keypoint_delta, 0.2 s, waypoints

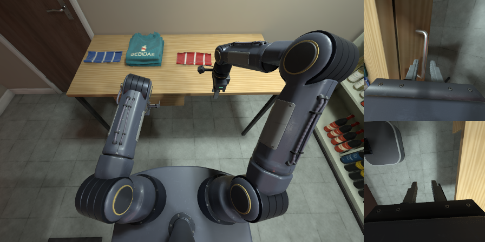R 166 581 490, 0 100 0, 0 0 100, 33. L -233 852 609, -1 77 64, 1 64 -77, 27. Base. Head 0 60. Camera 1592, 0 87 49, 100 0 0

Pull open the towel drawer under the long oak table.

R500500500 L501511510500501501499501501 B500500500 E500500
